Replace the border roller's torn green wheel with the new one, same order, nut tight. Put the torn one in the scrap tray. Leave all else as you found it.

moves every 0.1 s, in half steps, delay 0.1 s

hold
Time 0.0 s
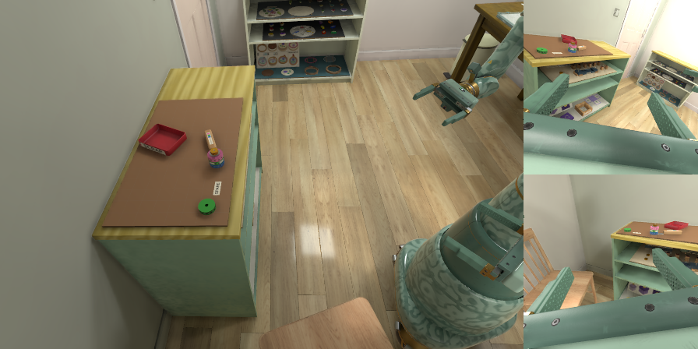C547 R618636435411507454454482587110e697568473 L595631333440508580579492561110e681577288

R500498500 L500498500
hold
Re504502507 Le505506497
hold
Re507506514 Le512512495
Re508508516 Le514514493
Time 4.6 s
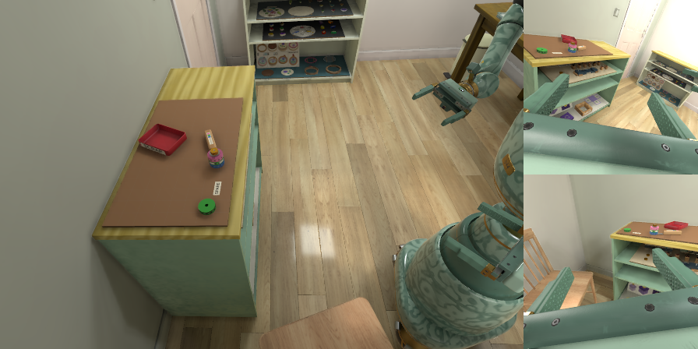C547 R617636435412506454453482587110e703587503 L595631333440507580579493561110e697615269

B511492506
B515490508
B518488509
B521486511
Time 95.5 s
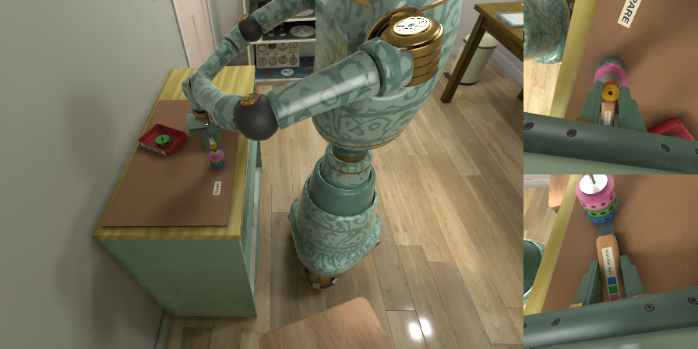C547 R444675450522571433405500469027e484606528 L451660427500600500401500485023e493588371

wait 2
L502500499
L503502497
L502506499
L502508499
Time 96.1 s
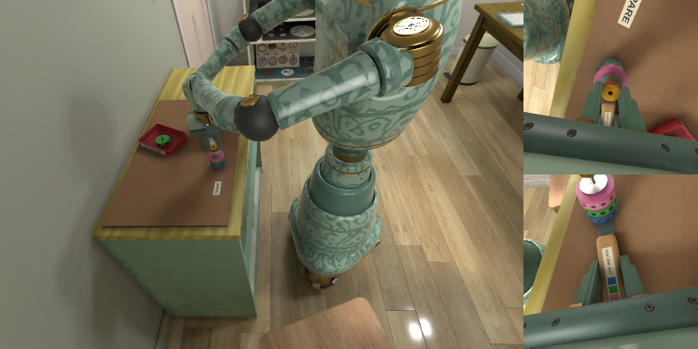C547 R444675450522571433405500469027e484606528 L451661427500600500401500485023e494589371

L502510500
L502510500
L502506500
hold
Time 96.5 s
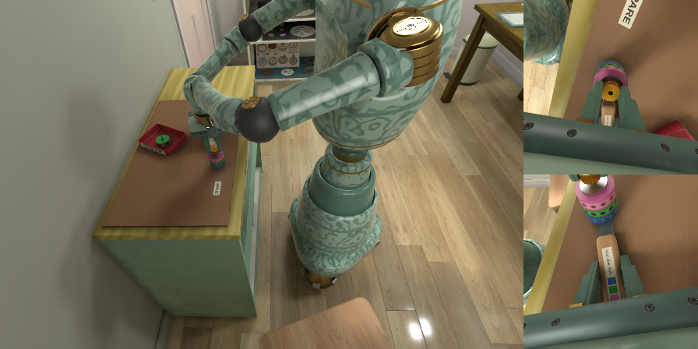C547 R444675450522571433405500469027e484606528 L451663427500600500401500485023e494590371

hold
L500498500500542500500
L500498500502584500500
L500498500501600502500
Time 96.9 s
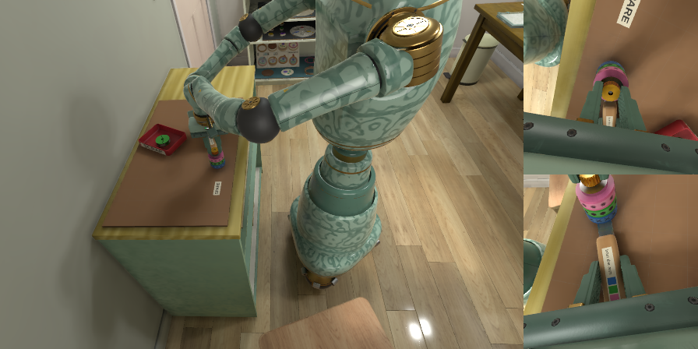C547 R444675450522571433405500469027e484606528 L451663427501600500400501505023e494591371

L502498500501602502500
L502498500500604502500e502504499
L502498500500604500500
L502498500500602500500
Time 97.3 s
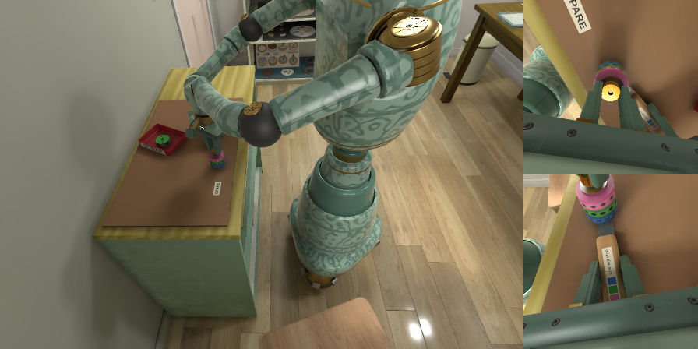C547 R444675450522571433405500469027e484606528 L451663427500600500424500565023e495593371

L500498500502604500500
L500498498502604500500
L502498499502602500500
L502498499502604500500
